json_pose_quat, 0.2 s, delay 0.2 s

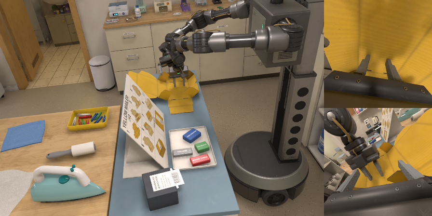R 607 -104 92, -6 96 -26, 97 0 -23, 110. L 562 -53 16, 1 -21 -98, 100 2 0, 44. Base. Camera 600 1461 882, 5 -83 -56, -99 2 -11
{"right": {"position": [0.607, -0.104, 0.092], "rotation": [0.492, -0.608, -0.509, -0.359], "gripper": 0.110}, "left": {"position": [0.562, -0.053, 0.016], "rotation": [0.077, 0.695, 0.711, -0.074], "gripper": 0.044}, "base": [0.000, 0.000, 0.000]}

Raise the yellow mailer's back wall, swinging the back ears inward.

{"right": {"position": [0.570, -0.105, 0.087], "rotation": [0.495, -0.605, -0.512, -0.355]}, "left": {"position": [0.563, -0.052, 0.008], "rotation": [0.077, 0.695, 0.711, -0.075], "gripper": 0.045}}
